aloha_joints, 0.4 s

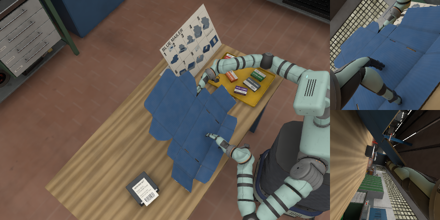R joints 80 49 -39 81 110 -31 -78, 742 -70 161, 85 33 -42, -16 91 38, 25, tips 47 87 62, 22 121 81, 3 129 85. L joints 55 70 -44 138 27 -69 91, 544 137 41, 52 -20 -83, -77 30 -56, 81, tips 13 8 104, 18 -89 104, 3 -90 106. Torso joints 106. Base. Camera 462 708 1423, 25 -42 -87, -93 -34 -10
[0.954, 1.213, -0.776, 2.406, 0.475, -1.200, 1.580, 1.00, 0.013, 0.008, 0.104, 0.018, -0.089, 0.104, 0.003, -0.090, 0.106, 1.392, 0.851, -0.687, 1.414, 1.919, -0.537, -1.362, 0.31, 0.047, 0.087, 0.062, 0.022, 0.121, 0.081, 0.003, 0.129, 0.085, 0.106, 0.000, 0.000, 0.000]

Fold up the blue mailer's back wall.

[0.979, 1.201, -0.792, 2.386, 0.538, -1.226, 1.568, 0.99, 0.016, 0.028, 0.094, 0.018, -0.089, 0.104, 0.003, -0.090, 0.105, 1.392, 0.818, -0.660, 1.370, 1.952, -0.579, -1.442, 0.32, 0.047, 0.087, 0.062, 0.022, 0.120, 0.082, 0.003, 0.129, 0.085, 0.105, 0.000, 0.000, 0.000]
